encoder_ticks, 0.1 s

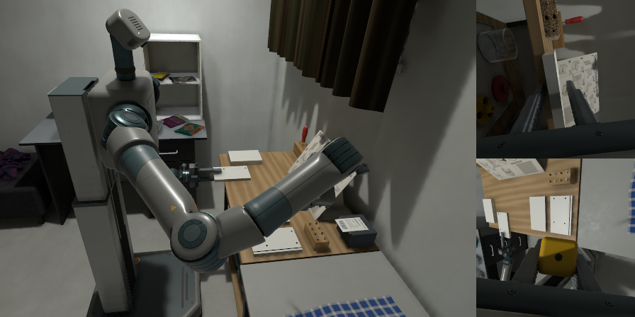R joints 64 63 -39 90 -71 103 -142, 572 -408 393, 0 54 -84, -14 -83 -54, 42. L joints -35 8 7 100 -1 24 -79, 407 338 7, 100 1 0, 0 0 100, 40. Torso joints 753. Base. Camera 263 -1051 909, 15 86 -50, 99 -15 4
2772,2766,1608,3072,1239,3220,427,42,1651,2141,2122,3191,2038,2321,1153,40,753,0,0,2048

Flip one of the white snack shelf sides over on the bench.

2772,2766,1609,3072,1239,3220,428,32,1650,2141,2123,3193,2038,2319,1153,0,753,0,0,2048
